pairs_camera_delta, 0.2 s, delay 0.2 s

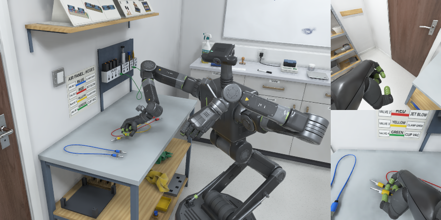R -220 144 1594, -38 92 -5, -76 -28 58, 2, tips 18 34 106, 18 57 108, 7 45 63, -10 42 57, -22 41 52. L 82 89 1094, -40 67 63, 65 -27 71, 13, tips 17 -27 106, 17 -67 107, 6 -44 74, -10 -40 66, -22 -39 59. Base. Camera 792, 4 -92 -39

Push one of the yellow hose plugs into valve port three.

R: position x=+6 y=-68 z=-17 rotation rx=-2.2 ry=+2.4 rz=+3.4 grip=-2 thumb thumb_x=+0 thumb_y=+4 thumb_z=-2 index index_x=+1 index_y=-6 index_z=-3 middle middle_x=+0 middle_y=+0 middle_z=+0 ring ring_x=+0 ring_y=+1 ring_z=-1 little little_x=+0 little_y=+0 little_z=+0 | L: position x=+0 y=+0 z=+0 thumb thumb_x=+0 thumb_y=+0 thumb_z=+0 index index_x=+0 index_y=+0 index_z=+0 middle middle_x=+0 middle_y=+0 middle_z=+0 ring ring_x=+0 ring_y=+0 ring_z=-1 little little_x=+1 little_y=+1 little_z=+0 | base forward=+0 left=+0 turn_left=+0.0
